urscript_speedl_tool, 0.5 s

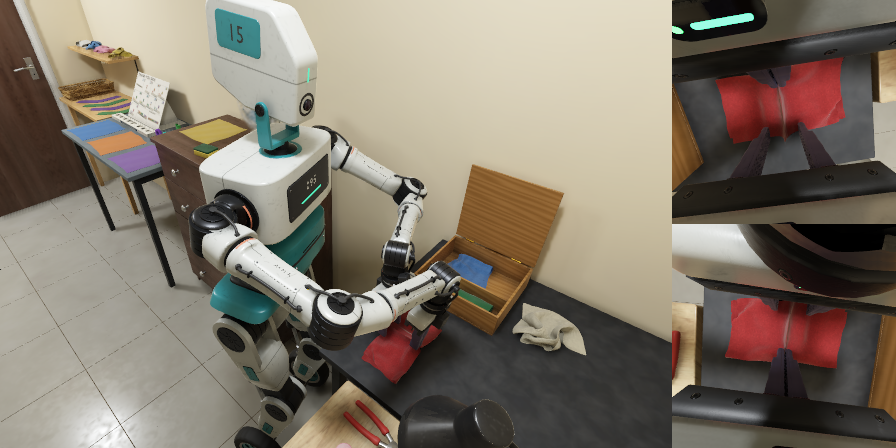R 212 843 645, -10 99 9, 71 1 70, 2. L 149 850 712, 1 100 0, -71 1 -70, 52. Base. Camera 883, 0 58 82, 100 0 0

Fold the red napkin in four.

speedl(in_tool([0.000, 0.000, 0.000, 0.00, 0.00, 0.00]), a=5) # right
rq_move(255) # right
speedl(in_tool([-0.002, 0.002, 0.036, 0.00, 0.00, 0.00]), a=5) # left
rq_move(152) # left
set_base([0.000, 0.000, 0.000])
